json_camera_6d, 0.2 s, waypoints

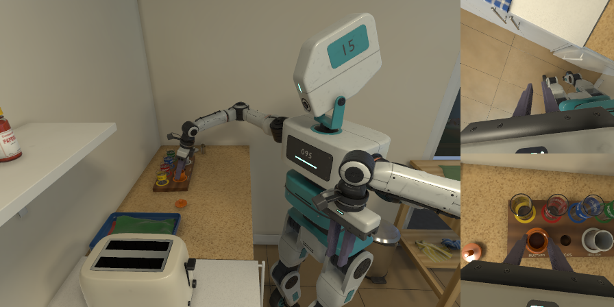R -260 103 1311, -28 84 46, 13 -44 89, 52. L 271 260 648, 3 89 45, -49 -38 79, 24. Base. Camera 729, -3 -89 -45
{"right": {"position": [-0.260, 0.103, 1.311], "rotation": [-0.950, -0.312, -0.012, 0.135, -0.444, 0.886], "gripper": 0.052}, "left": {"position": [0.271, 0.260, 0.648], "rotation": [-0.872, 0.242, -0.425, -0.488, -0.381, 0.785], "gripper": 0.024}, "base": [0.000, 0.000, 0.000]}

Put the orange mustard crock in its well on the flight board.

{"right": {"position": [-0.260, 0.110, 1.314], "rotation": [-0.950, -0.312, -0.012, 0.135, -0.444, 0.886], "gripper": 0.049}, "left": {"position": [0.271, 0.260, 0.648], "rotation": [-0.872, 0.241, -0.425, -0.488, -0.381, 0.785], "gripper": 0.024}, "base": [0.000, 0.000, 0.000]}
